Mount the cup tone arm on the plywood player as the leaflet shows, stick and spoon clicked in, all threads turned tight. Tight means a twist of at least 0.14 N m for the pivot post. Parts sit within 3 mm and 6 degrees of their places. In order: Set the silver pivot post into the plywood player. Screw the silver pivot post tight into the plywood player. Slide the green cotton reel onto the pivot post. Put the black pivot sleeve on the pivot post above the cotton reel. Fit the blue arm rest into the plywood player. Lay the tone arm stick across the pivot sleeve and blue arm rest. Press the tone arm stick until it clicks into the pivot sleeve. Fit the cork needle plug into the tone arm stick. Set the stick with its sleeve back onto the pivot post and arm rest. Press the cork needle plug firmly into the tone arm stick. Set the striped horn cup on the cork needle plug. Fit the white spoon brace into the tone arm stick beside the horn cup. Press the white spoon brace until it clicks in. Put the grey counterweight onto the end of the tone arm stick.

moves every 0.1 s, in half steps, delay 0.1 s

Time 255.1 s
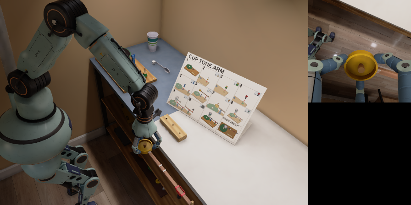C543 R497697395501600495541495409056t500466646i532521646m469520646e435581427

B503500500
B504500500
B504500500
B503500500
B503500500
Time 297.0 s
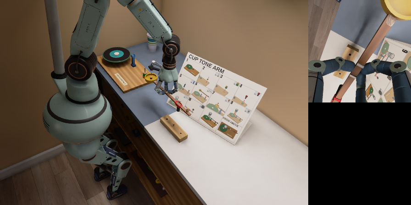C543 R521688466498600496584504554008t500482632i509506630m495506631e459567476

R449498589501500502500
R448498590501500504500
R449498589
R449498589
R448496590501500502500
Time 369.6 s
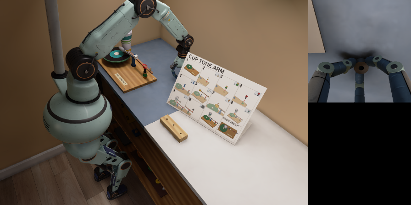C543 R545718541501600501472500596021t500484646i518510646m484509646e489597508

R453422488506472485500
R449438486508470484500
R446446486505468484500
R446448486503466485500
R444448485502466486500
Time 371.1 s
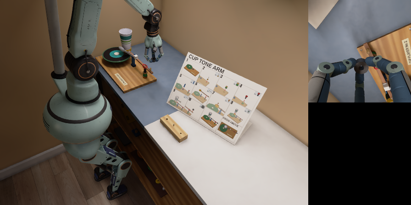C543 R503682530506600504407504537020t500484646i518510646m484509646e447564487

R485544497496490508500
R494530499
R500510500
hold
hold
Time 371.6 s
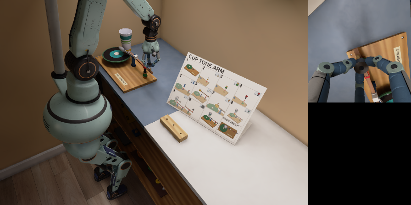C543 R499689529500600500404499528020t500484646i518510646m484509646e451566491

R507506500
R513512500
R511510502
hold
hold
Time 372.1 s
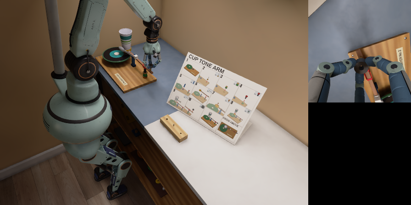C543 R501691529500600500404499528020t500484646i518510646m484509646e453567492

hold
hold
R499504498
R497506500
R498510501t500510496i486490492m512495495
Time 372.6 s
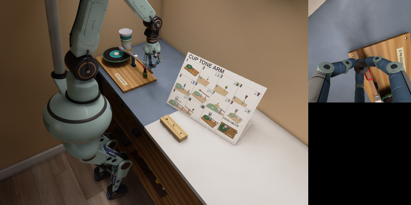C543 R501691529500600500404500528020t500484646i518510646m484509646e453567492

R500514500
R500518500
R500518500
R500518500
R500518500
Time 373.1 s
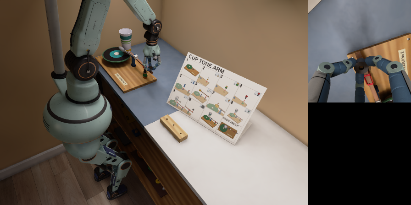C543 R501695529500600500404500528021t500484647i518510646m484510646e456568494

R500512500
hold
hold
hold
hold
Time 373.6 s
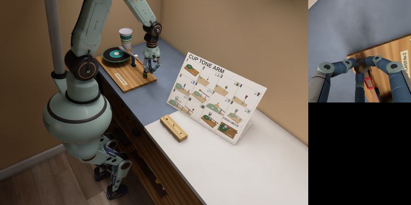C543 R501698529500600500404500528021t500484647i518510646m484510646e457569495

Rt500507497i490494495m508496496
Rt500502499i498499499m502499499
Rt500498500i501501500m499501500
Rt500496500i503501500m497502500
Rt500491500i505503500m494503500
Rt500488500i508505500m491505500
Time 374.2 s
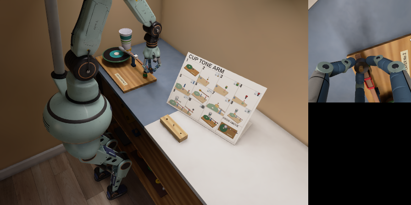C543 R501698529500600500404500528026t500481647i520511647m482511646e457569495

Rt500492500i505503500
Ri501501500
Rm500500501
hold
hold
Rm501499500
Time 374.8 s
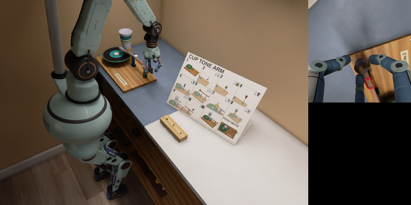C543 R501698529500600500404500528041t500472647i525514647m475515647e457569495

hold
R500494500t500495500i504502500m496502500
R500476500
R500458500502500499500
R499442498502500496500i502501500
R495438496507500492500
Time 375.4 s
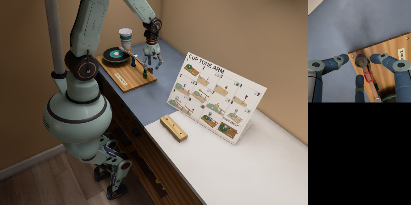C543 R501693529500600501404500528048t500467647i528516647m472516647e454567492

R491444494512500486500
R488452491516500478500
R488460491517500477500
R488462491519500475500
R488464491519500475500
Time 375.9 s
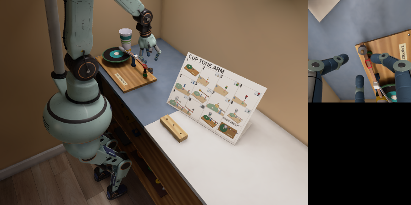C543 R499677527518597514405513529050t500467647i529516647m472517647e437561480

R488468491516500478500
R491476494512500483500
R495484496509500488500
hold
R500498500
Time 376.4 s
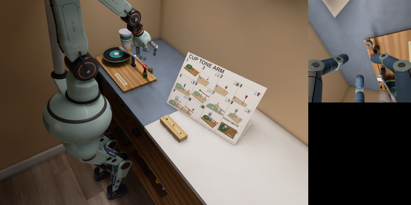C543 R497671526533591526408524532050t500467647i529516647m472517647e423559469

hold
hold
hold
hold
hold
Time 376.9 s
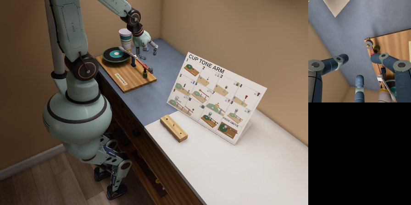C543 R497670526533591526408525532050t500467647i529516647m472517647e422559469

hold
hold
hold
hold
hold
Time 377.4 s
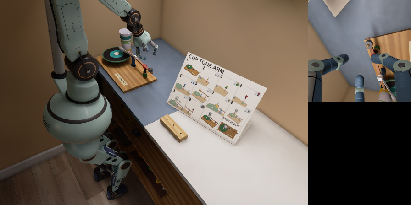C543 R497670526533591526408525532050t500467647i529516647m472517647e422559469

done
